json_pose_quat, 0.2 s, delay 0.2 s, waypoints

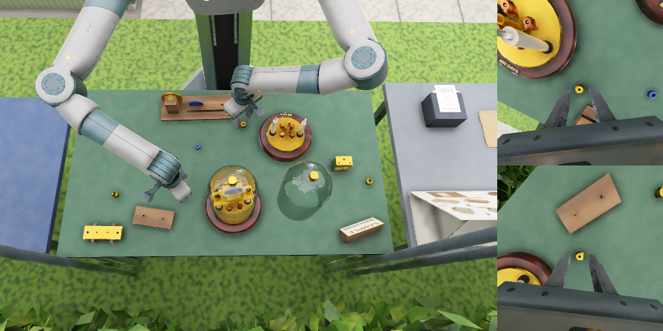R 653 -235 38, 0 0 -100, -83 -55 0, 42. L 414 11 39, 0 0 -100, 56 -83 0, 42. Base. Camera 987 -85 1189, -33 8 -94, 14 99 3
{"right": {"position": [0.653, -0.235, 0.038], "rotation": [0.001, -0.882, 0.472, 0.001], "gripper": 0.042}, "left": {"position": [0.414, 0.011, 0.039], "rotation": [0.001, -0.957, -0.291, 0.000], "gripper": 0.042}, "base": [0.000, 0.000, 0.000]}

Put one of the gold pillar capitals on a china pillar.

{"right": {"position": [0.652, -0.232, 0.038], "rotation": [0.000, -0.881, 0.472, 0.001]}, "left": {"position": [0.414, 0.014, 0.039], "rotation": [0.000, -0.957, -0.291, 0.001]}, "base": [-0.001, -0.001, 0.000]}
